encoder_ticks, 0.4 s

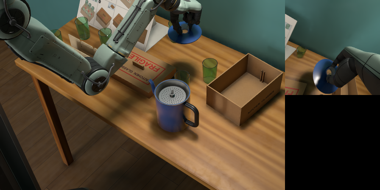R joints -32 23 105 -2 -90 3, 593 338 244, 1 1 -100, 88 47 1, 14, tips 20 32 148, 21 76 150, 9 54 76, -14 52 67. Torso joints 740. Base. Camera 370 -952 1295, 2 69 -73, 99 -12 -9
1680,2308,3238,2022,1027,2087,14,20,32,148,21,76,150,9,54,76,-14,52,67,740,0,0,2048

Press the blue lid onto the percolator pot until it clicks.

1754,2204,3405,2022,956,2078,0,22,53,142,24,56,143,9,53,76,-14,52,67,740,0,0,2048
